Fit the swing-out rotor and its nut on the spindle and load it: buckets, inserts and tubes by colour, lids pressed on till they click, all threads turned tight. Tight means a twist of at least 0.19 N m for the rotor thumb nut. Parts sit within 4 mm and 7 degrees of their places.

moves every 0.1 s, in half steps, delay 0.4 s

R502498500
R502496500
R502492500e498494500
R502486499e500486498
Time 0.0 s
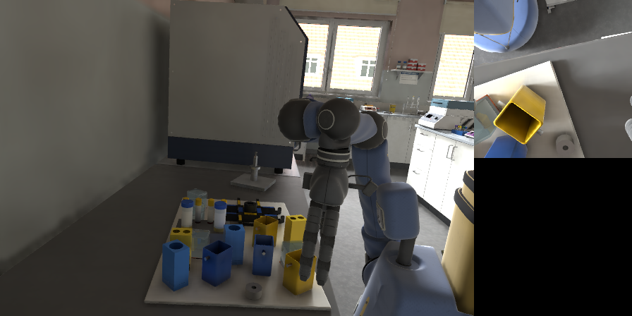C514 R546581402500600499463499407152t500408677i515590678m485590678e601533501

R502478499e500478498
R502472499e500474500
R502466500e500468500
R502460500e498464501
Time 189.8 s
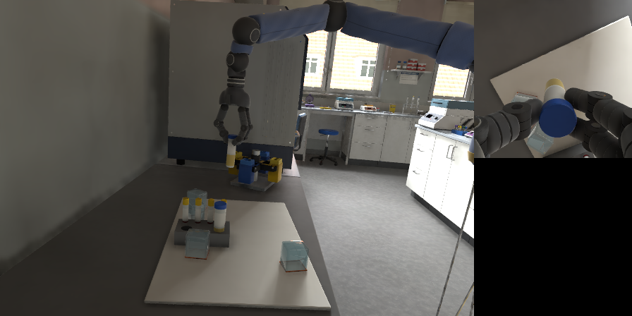C514 R500554541499600500589501454018t500480676i515521678m485520677e592435593

R544498609
R534502582502502499500
R522504555
R509502523502502500500
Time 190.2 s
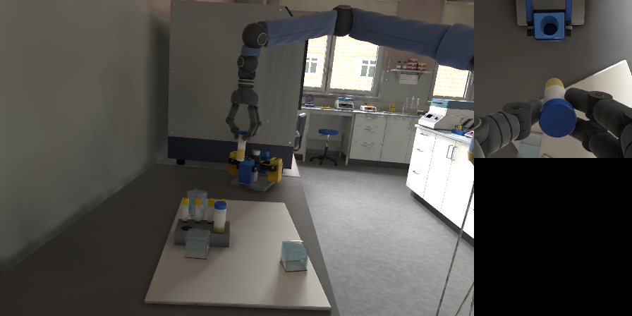C514 R510554567499600500587501451018t500480676i515521678m485520677e607437609

hold
R503496497
hold
hold
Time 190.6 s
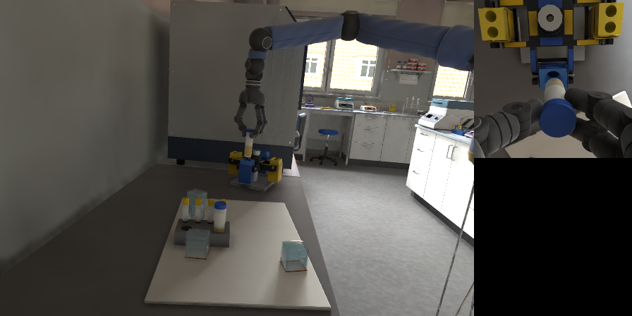C514 R517555587500600500586500449018t500480676i515521678m485520677e618439620

hold
R503498497500500498500
R501502496
R499506496501500496500
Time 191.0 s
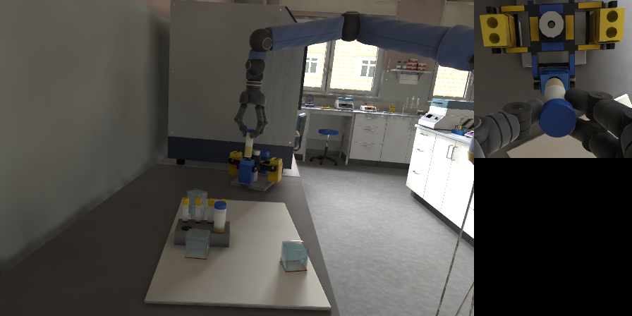C514 R517555587499600500586501448018t500480676i515521678m485520677e618439620

R499506496
R501506496
R502506499
R504506499
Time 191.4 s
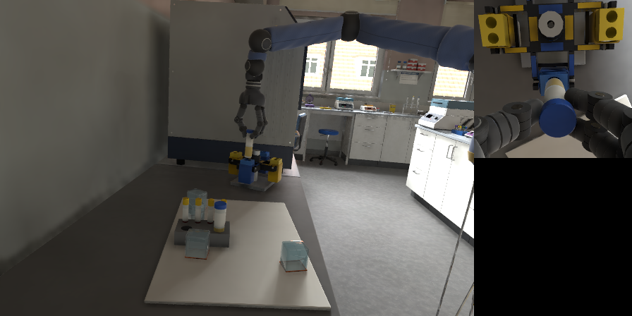C514 R517556587501600500586499448018t500480676i515521678m485520677e616439618

R502506499
R503504497
R501500496
hold
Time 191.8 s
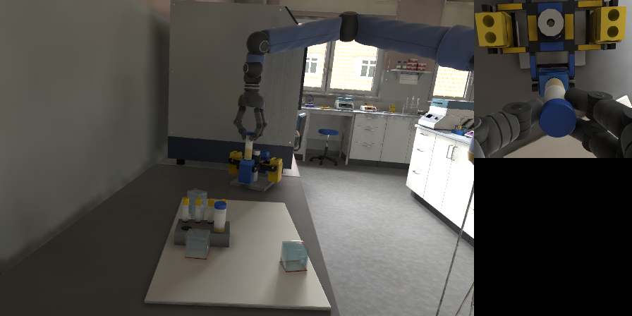C514 R517558587502600501586499448018t500480676i515521678m485520677e615440618

hold
hold
hold
R504522499498500500500
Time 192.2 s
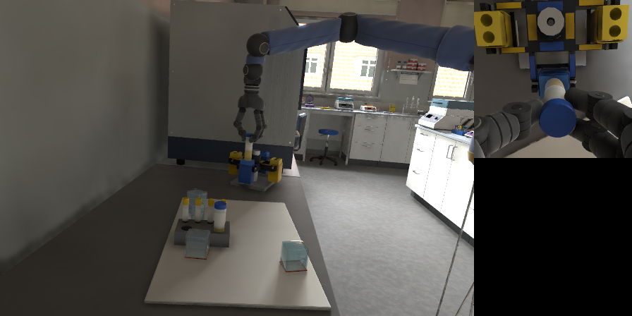C514 R517560587502600501586499448018t500480676i515521678m485520677e615441618

R504548499
R504568499e483530494
R501568496i500490496
R503558497
R503538497e493538502
R502518499
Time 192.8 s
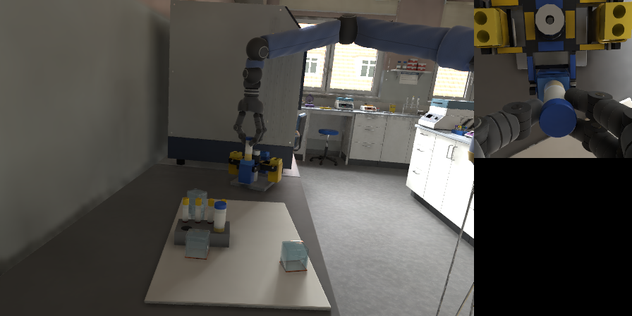C514 R517567587502600500586498448018t500480676i515521678m485520677e613445618

hold
hold
hold
Rt500507498i500493498m500496499
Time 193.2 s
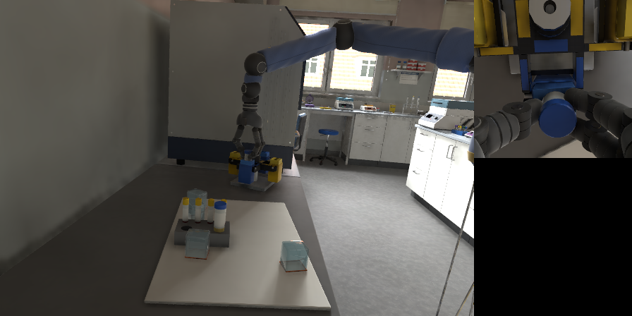C514 R517579587502600500586498448018t500480676i515520678m485520677e612450618

R503496497t500502499i500498499m500498499
Rt500499500i500501500m500501500
Rt500498500i500502500m500502500
Rt500497500i500503500m500504500
Rt500496500i500505500m500505500
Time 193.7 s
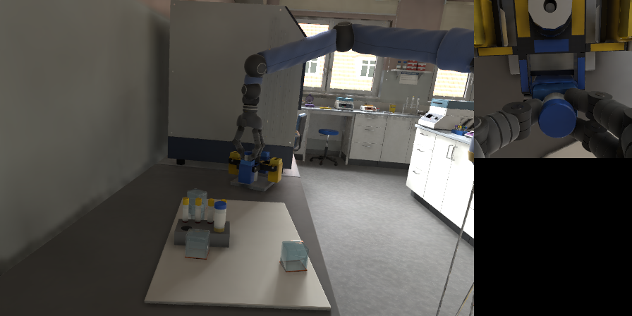C514 R517579587502600500586498448018t500480677i515521678m485520677e612450618

Rt500492500i500508501m500508501
Rt500494500i500508501
R502484499i500507501
R502464499i500506501m500503501
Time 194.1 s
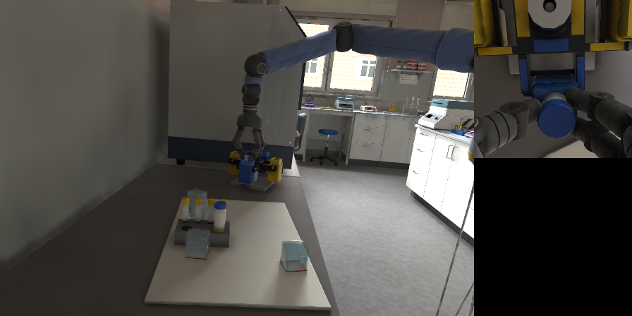C514 R517579587502600500586498448025t500476677i515523677m485524677e612450618

R502452492i500499500m500499500
R501452486500498500500
R496460464500496500500
R491470434500494500500t500499500i500499500m500500499
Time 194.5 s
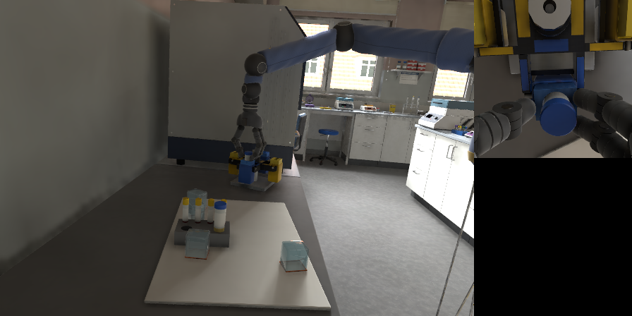C514 R517575587502600500586498448038t500470677i515531678m485530678e612449618

R486480406502494500500t500497500i500502500m500502500e456488459
R482484389502492500500i500502500e445486446
R479486380500490500500e442490441
R482490378498490500500e444498441
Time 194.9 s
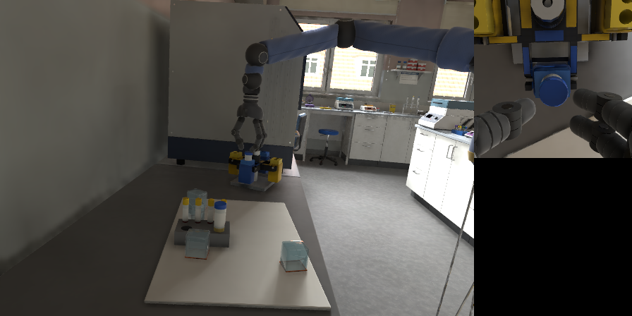C514 R516567579501600499587498451036t500470677i515529678m485529678e611446616

R482492378500492500500m500501500e443500437
R481492380500490502500e442502433
R480494378500490502500e443502429
R482496378500490500500e445504427
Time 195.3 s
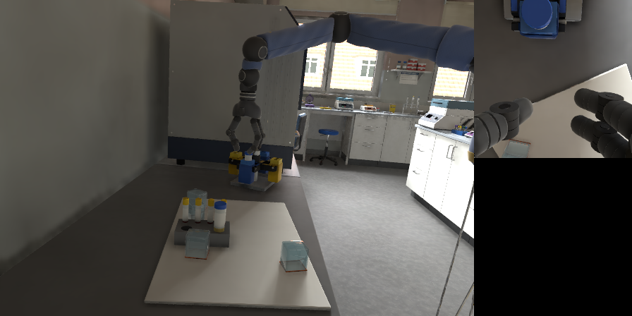C514 R511565558501600500590499456041t500468677i515531678m485530678e603443607

R482496378498492500500e446506423
R481498380498492501500e449504420
R482500378500490502500
R480498376500490502500
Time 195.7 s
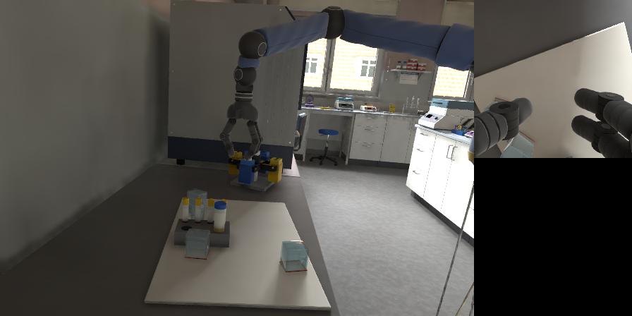C514 R507565532501600501592499462041t500468677i515531678m485531678e591442593

R480502378500490502500
R481506380500490502500
R481508382500492502500e461512404
R482512385500492502500
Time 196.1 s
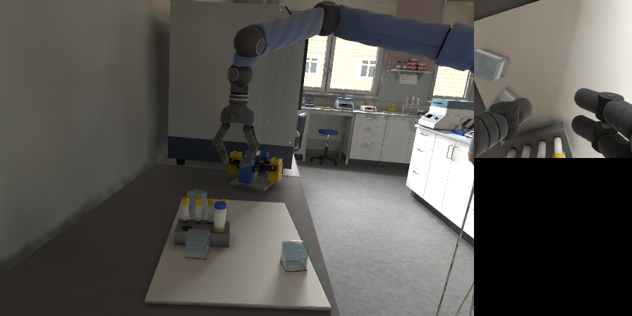C514 R502565506501600500595499468041t500468677i515531678m485531678e580441575

R485518400500492502500
R489522417500494500500
R493526443498496500500
R496528464498496501500
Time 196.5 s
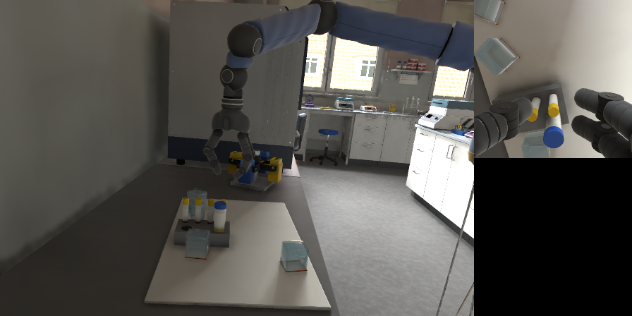C514 R496568477500600500597500476041t500468677i515531678m485531678e569444550

R498520483
hold
hold
R502498499
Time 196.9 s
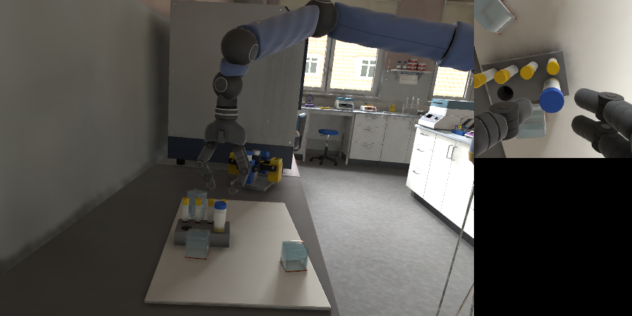C514 R494573465501600500598499479041t500468677i515531678m485531678e565448539

R502512499
R500528498502500500500
R500542498
R500544498e495528488
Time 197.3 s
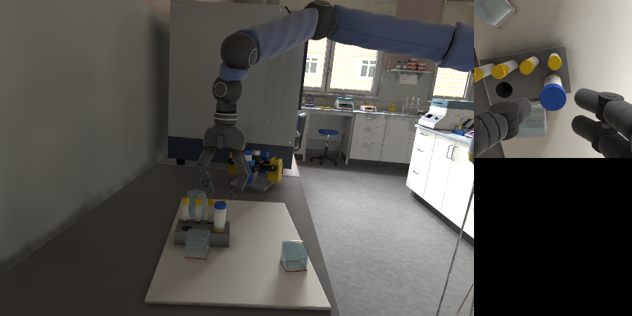C514 R494575463500600500598500480041t500468677i515531678m485531678e565450538

R502540499
R502528499t500505500i500495500m500496500
R502516499t500512500i500487500m500488500
R502504499t500512500m500488500
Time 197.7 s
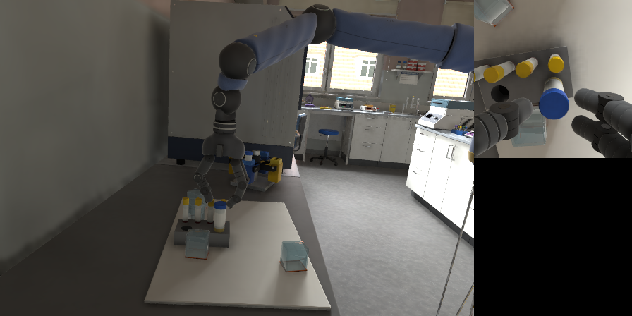C514 R493582463500600500598500480041t500468677i515531678m485531678e564454536

R504500499t500502500i500498500m500499500
R504500499t500505499i500496499m500497499
Rt500508497i500494498m500495498
Rt500511496i500491497m500491497
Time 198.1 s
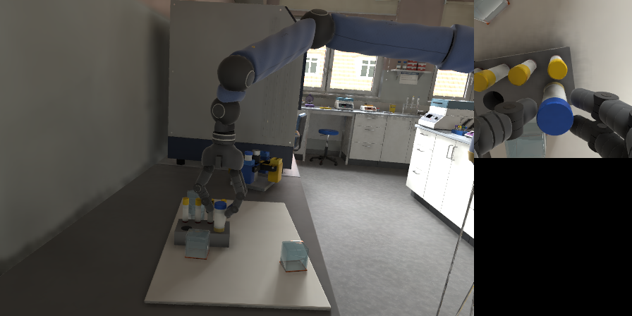C514 R493588463500600500598500480027t500475677i515524679m485525678e563457535

Rm500492498
hold
R502494499t500505498i500495498m500495499
R502474499
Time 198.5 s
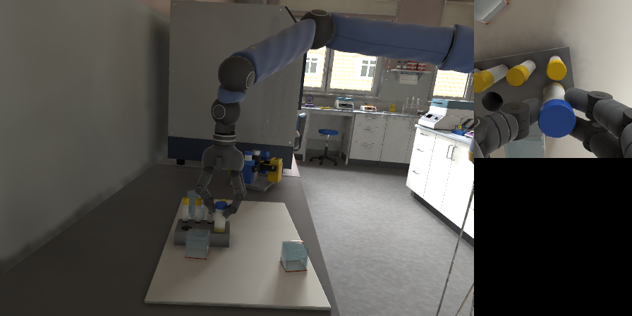C514 R494588463500600500598500480019t500479676i515521678m485521678e563458535

R502446499
R502414499t500506498
R503392497
R504396499t500508497i500494498m500495498e510444500
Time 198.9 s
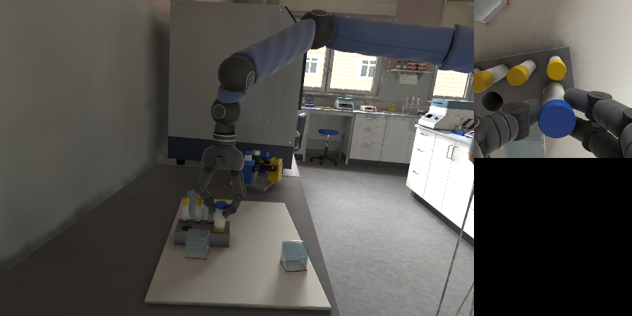C514 R494588463500600500598500480018t500479676i515520678m485521678e563458535

R504414501t500509497i500493498m500494498e509454498
R506434510500502500500m500493498e509464506
R507448520e508474516
R512456536500502500500
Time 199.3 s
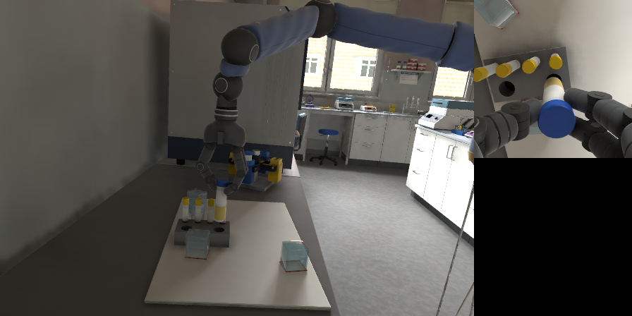C514 R494570463499600500598501480019t500479676i515520678m485521678e565448538

R515458549500504500500
R520462562500504498500t500507498i500494498m500494498
R522466571500504498500t500506499i500495499m500496499
R525470584500506500500
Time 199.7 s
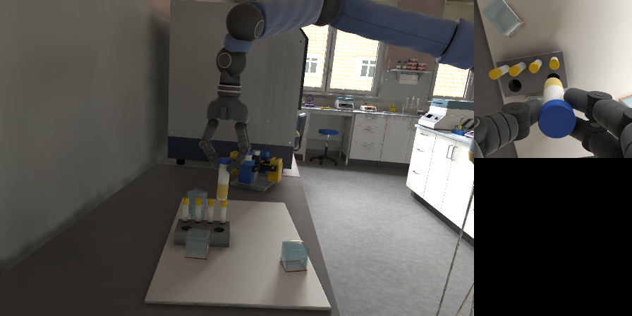C514 R495557467499600500598501479018t500480676i515520678m485520678e568439541

R530474598500506500500t500506498e534486580
R532478608500506498500e540484582
R533478613502506499500e546468573
R534484615502508499500m500495498e550470574
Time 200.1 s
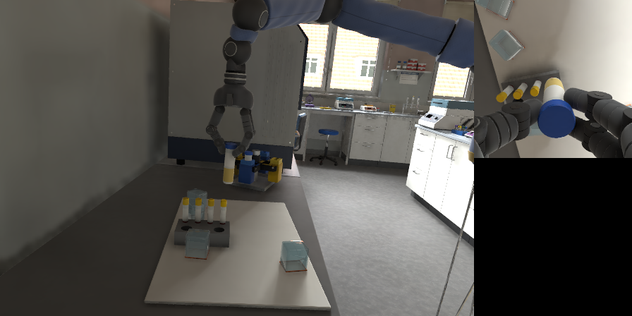C514 R498549481499600500597501476019t500479677i515520678m485521678e572434554

R534484615500508500500i500494498e551486580
R534490617500508500500e552498582
R533492619500506498500i500495498
R534494617500506498500
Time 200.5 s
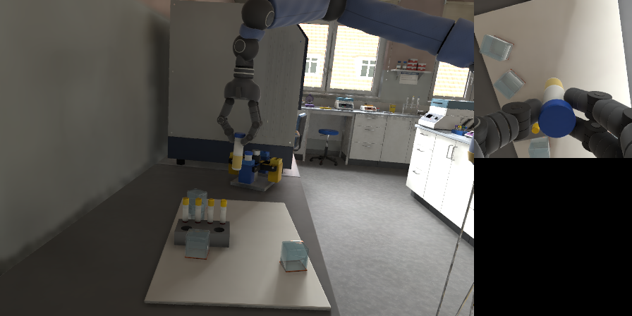C514 R505545505499600500596501471019t500479676i515520678m485521678e582429573

R534494615500508500500
R534494617502508500500e557510569
R535496619502508499500e557510563
R534494617502508499500e557516561
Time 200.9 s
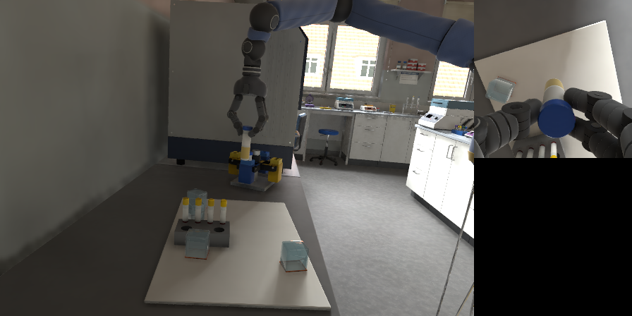C514 R512544531500600500594500466018t500479676i515520678m485521678e595426592

R534498617502506500500e560518560
R532496617502506500500t500507497i500494498e561516556
R534498615500508498500t500506498i500495499e556520550
R534498615500508498500e555522546
